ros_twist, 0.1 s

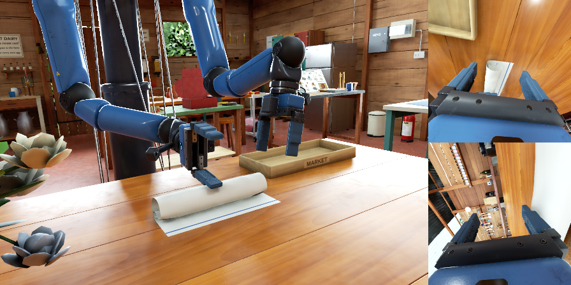R 564 1 109, 99 0 -11, -11 0 -99, 93. L 544 176 102, 9 -25 -96, 100 3 9, 94. Base. Camera 1090 -279 284, -86 46 -22, 48 88 -5

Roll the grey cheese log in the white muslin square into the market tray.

right_twist: {linear: {x: 0.132, y: -0.001, z: -0.004}, angular: {x: 0.00, y: -0.09, z: 0.00}}
right_gripper: {position: 0.094}
left_twist: {linear: {x: 0.000, y: 0.000, z: 0.000}, angular: {x: 0.00, y: 0.00, z: 0.00}}
left_gripper: {position: 0.094}
cmd_vel: {linear: {x: 0.000, y: 0.000}, angular: {z: 0.00}}
